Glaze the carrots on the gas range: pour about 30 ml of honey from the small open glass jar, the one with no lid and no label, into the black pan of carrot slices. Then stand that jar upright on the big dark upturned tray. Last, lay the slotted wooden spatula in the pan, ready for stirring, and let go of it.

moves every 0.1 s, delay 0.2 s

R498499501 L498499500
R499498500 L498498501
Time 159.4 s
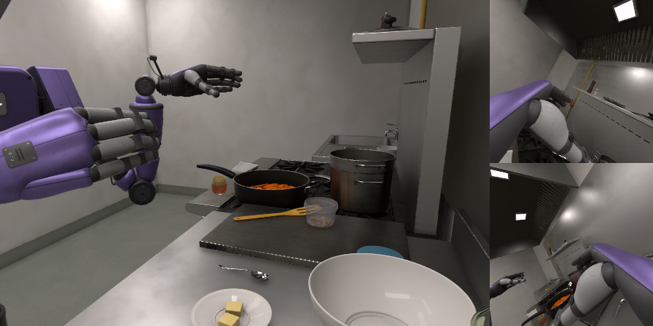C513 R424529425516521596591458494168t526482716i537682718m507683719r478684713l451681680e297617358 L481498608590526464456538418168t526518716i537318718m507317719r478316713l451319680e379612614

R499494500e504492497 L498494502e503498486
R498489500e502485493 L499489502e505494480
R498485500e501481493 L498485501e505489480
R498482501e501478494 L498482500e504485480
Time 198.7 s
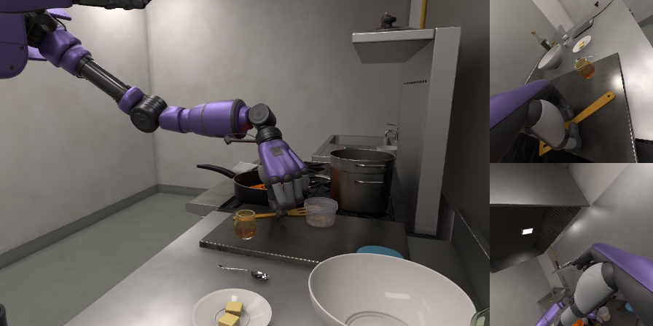C513 R424459425516521597591458494168t526481716i537682718m507683719r478684713l451681680e290540345 L527603506512599503475500597000t529439696i532401698m510424628r483429613l463431602e402525583

Lt501493498m501500495r500499496l500499496
Li500506498m500499496r500499496l500499496
Lt501492497m500499496r500499496
L499500501i501507497r499498497l500499498
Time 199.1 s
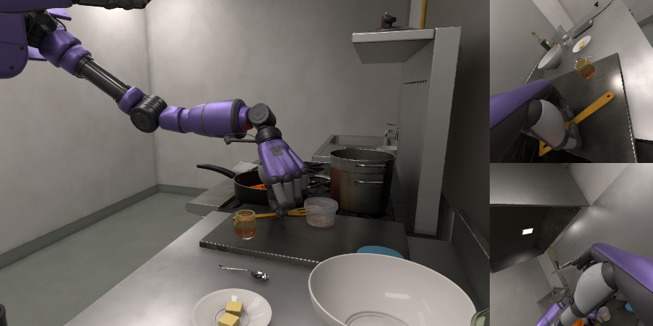C513 R424459425516521596591458494168t526481716i537682718m507683719r478684713l451681680e290540345 L527603506512599503475500597000t529439696i531401698m511423620r483429607l463430597e402525583

L499498501t502491497m500500497r499498497l500499498
L499496501t502490496i502508496m500500497
L499494501
L498492501t502489496i502510496m500500498r500499498l501500498
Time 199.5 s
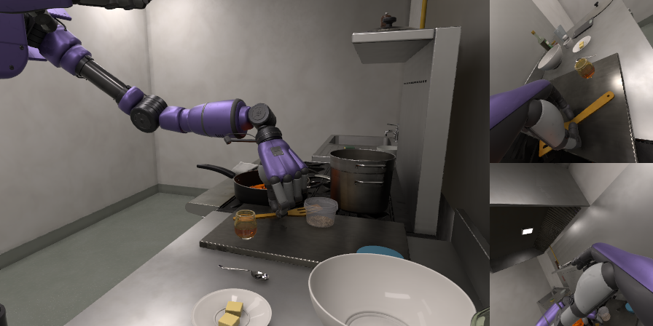C513 R424459425516521596591458494168t526481716i537682718m507683719r478684713l451681680e290540345 L527602506512599503475500597000t529439696i531401698m512423616r482427604l462428594e402525584

L498490501
L498489504t502488496i501511495m500499498r500499497l501499498
L497488508
L495484513t502487495i502513494m500499497r500499497l500499498
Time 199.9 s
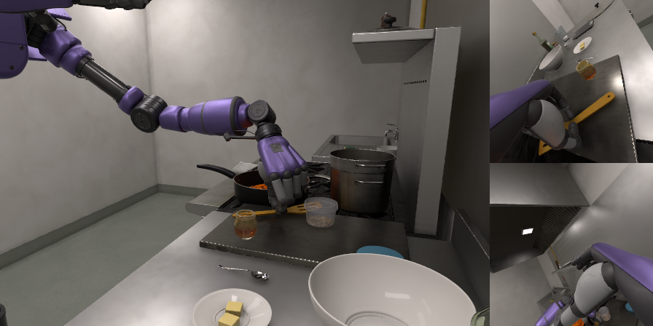C513 R424459425516521597591458494168t526481716i537682718m507683719r478684713l451681680e290540345 L526599506512599503475500597000t529438696i531401699m512422614r483426602l462428592e402525585

L495477516
L496469515
L497460511i502513493m500500498r499499498l501500499
L496455511
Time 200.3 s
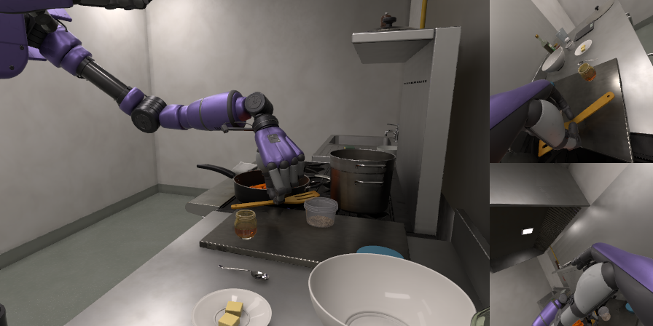C513 R424459426516521597591458494168t526481716i537682718m507683719r478684713l451681680e290540345 L525589512513599503475500597001t529438696i531401699m512421611r483426599l461427590e401525592

L496453517500500503500
L494461529499500506500
L492474543498500508500
L491487551498500509500
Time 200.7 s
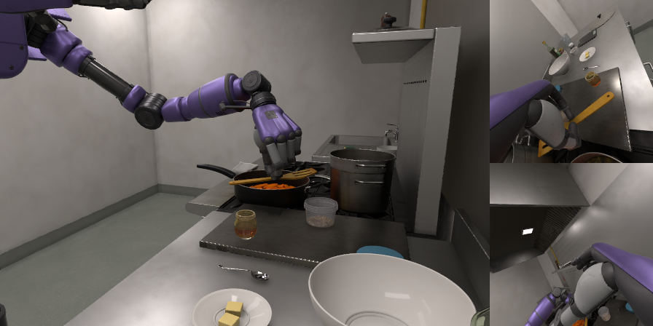C513 R424459425516521597591458494168t526481716i537682718m507683719r478684713l451681680e290540345 L522571520511599503475500597001t529438696i531401699m512421610r482425598l462427589e402522600

L489496554498500509500
L489499554498500510500
L488500554498500510500
L488503552499499509500
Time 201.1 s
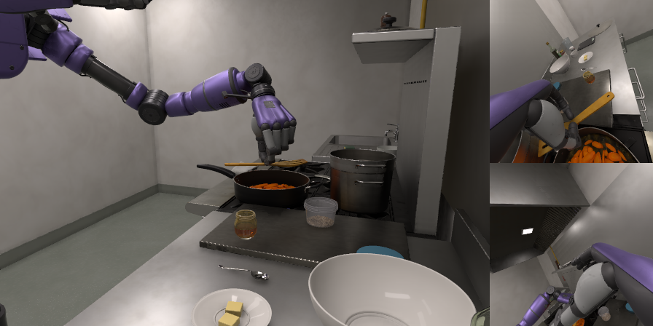C513 R424459426516521597591458494168t526481716i537682718m507683719r478684713l451681680e290540345 L517567543501600499475501597001t529438696i531401699m512421610r482425598l462427589e401519612

L489508551499499509500
L490516542499500508500
L493524530500500506500
L495530517
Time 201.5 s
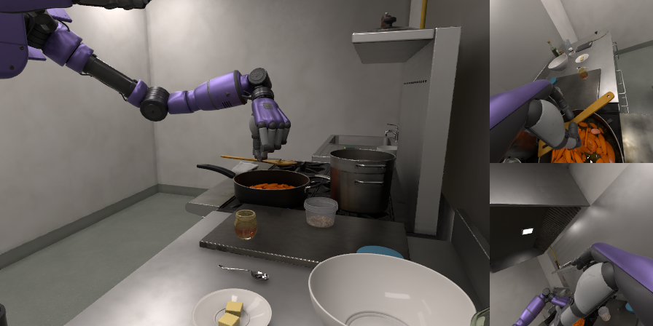C513 R424459426516521596591458494168t526481716i537682718m507683719r478684713l451681680e290540345 L513571564490599495474502597001t529438696i531401699m512421610r482425598l462427589e399516620

L497527507
L497521502
L497514500502500500500
L498508500
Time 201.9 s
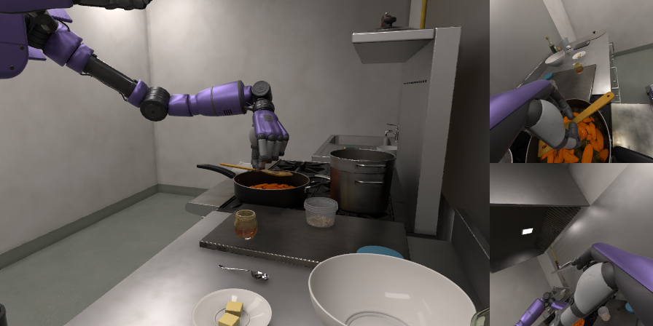C513 R424459425516521596591458494168t526481716i537682718m507683719r478684713l451681680e290540344 L511583568486599495474501597001t529438696i531401699m512421610r482425598l462427589e399517620

hold
L498500500t501489495i502511494r500499499
Lt501490496i502510495l500500499
Lt501494497i501506496m500499499
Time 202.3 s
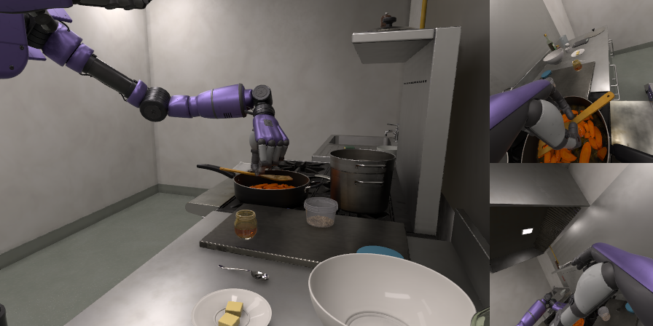C513 R424459425516521596591458494168t526481716i537682718m507683719r478684713l451681680e290540345 L511585568486599496474500597001t529438696i531401699m512421610r482425598l462427589e399517619

hold
L498500500l501500500
L498505500i501506497m500500501
L498511500
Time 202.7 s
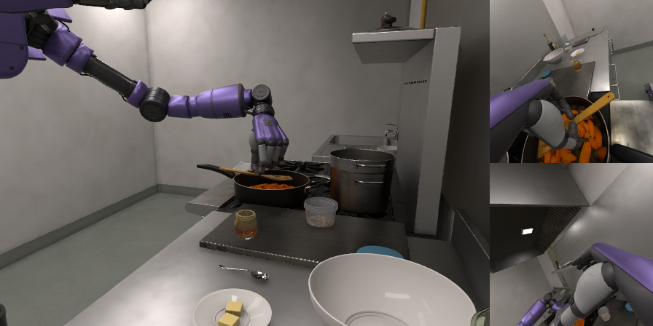C513 R424459425516521596591458494168t526481716i537682718m507683719r478684713l451681680e290540345 L511585568486599497474500597002t529439696i531401698m512420609r482425597l461427588e399517619

L498515500
L499515500t501493498i501507497
L498512500t501492497i501508496
L498509501t502490497i502509496
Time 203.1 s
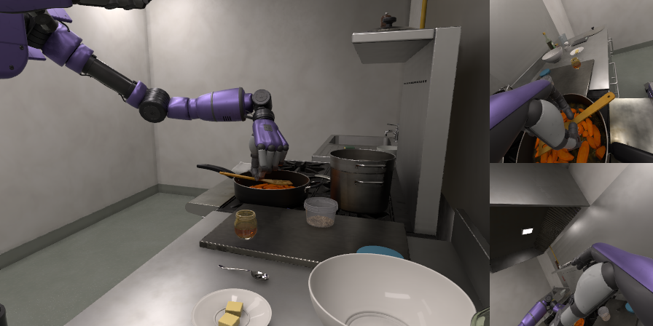C513 R424459425516521596591458494168t526481716i537682718m507683719r478684713l451681680e290540344 L511592568486599496475500597002t529438696i531401698m512421610r482425597l461427588e399518617

L498506501t502489496i502510495
L498505501t501493497i501507497
L498503500t501494497i501506497
hold
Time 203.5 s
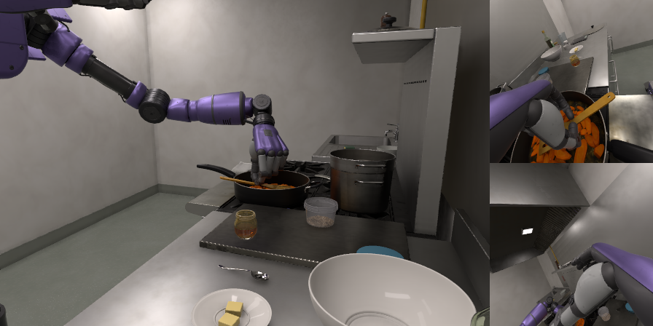C513 R424459425516521596591458494168t526481716i537682718m507683719r478684713l451681680e290540345 L511596568486599496475500597001t529438696i531401698m512421610r482425597l461427588e399519617

hold
Lt501494498
hold
hold
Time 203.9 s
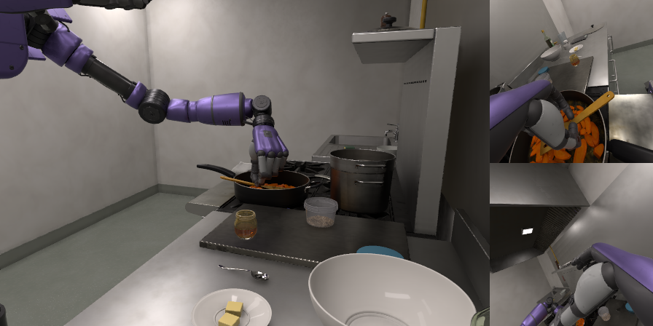C513 R424459425516521597591458494168t526481716i537682718m507683719r478684713l451681680e290540345 L511596568486599497474500597001t529438696i531401698m512421610r482425597l461427588e399519617

Lt501497499i501503499
Lt500500499i500500501l500500501
Lt500502500i500498500l500500501
Lt500503500i499497500l501500500
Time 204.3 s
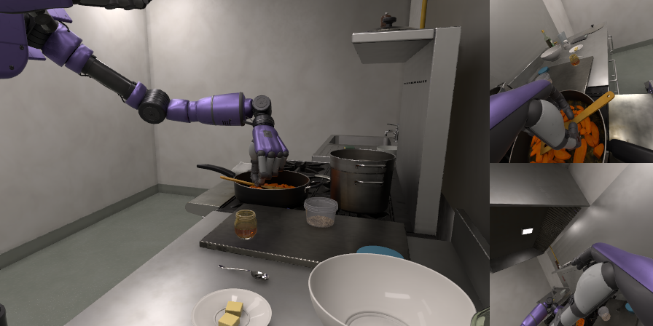C513 R424459425516521597591458494168t526481716i537682718m507683719r478684713l451681680e290540345 L511596568486599497474500597002t529438696i532401699m512421610r482425597l461427589e399519617

Lt500504500i499495499m500500501r500501501l501500500
Lt500512501i498487500m500502509r500501503l501501503
Lt500512501i498486499m499501510r500504511l502504509
Li499490500m499500510r500502508l501502506
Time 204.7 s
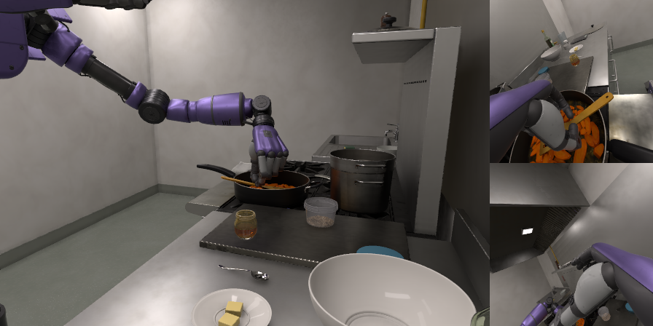C513 R424459425516521596591458494168t526481716i537682718m507683719r478684713l451681680e290540345 L511596568486599497474500597011t529444696i530394698m512422613r483426599l461427590e399519617

Lt500502499m500501510r500505507l501502508
Li500499500m500502508r500503506l501501507
Lm500500504l501501507
Lm500500503r500500503l501500503
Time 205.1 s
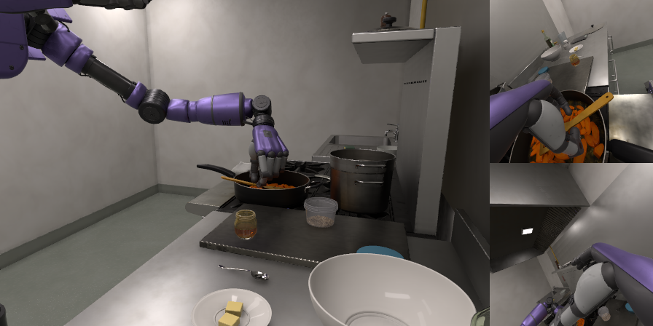C513 R424459425516521596591458494168t526481716i537682718m507683719r478684713l451681680e290540345 L511596568486599497474500597023t529452696i529384698m511423627r483431610l462431601e399519617

Lr500499503l501500501
Ll501500501
Lr500499502
Lr500499501
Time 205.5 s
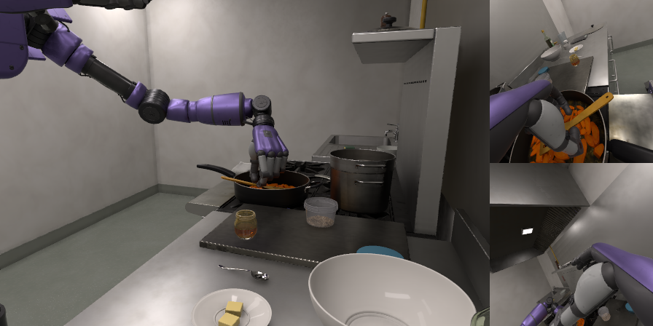C513 R424459425516521596591458494168t526481716i537682718m507683719r478684713l451681680e290540345 L511596568486599497474500597022t529452696i529383698m511424629r483431615l463431604e399519617

L499494501
L499487501
L500477501500500499500
L499470501500500498500
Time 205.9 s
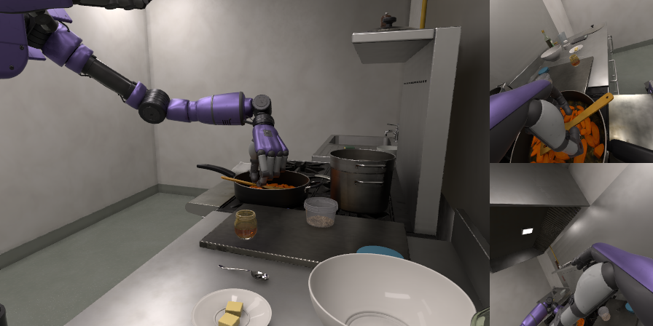C513 R424459425516521597591458494168t526481716i537682718m507683719r478684713l451681680e290540345 L512594568486599497474500597022t529452696i529383698m511424630r483430615l463431605e399519617

L497464502500500496500
L493460501499500494500
L489459501499499491500
L485459502499500489500
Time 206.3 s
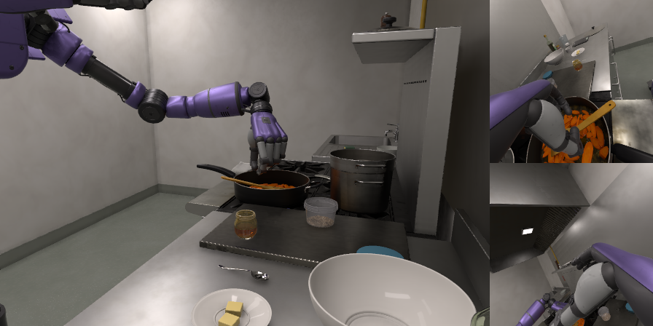C513 R424460425516521597591458494168t526481716i537682718m507683719r478684713l451681680e290540345 L511578569494600497474501597022t529452696i529383698m511424630r483430615l463431605e394520624

L482460502499501488500
L481460501499500487500
L480463501499500487500
L482467501499501489500
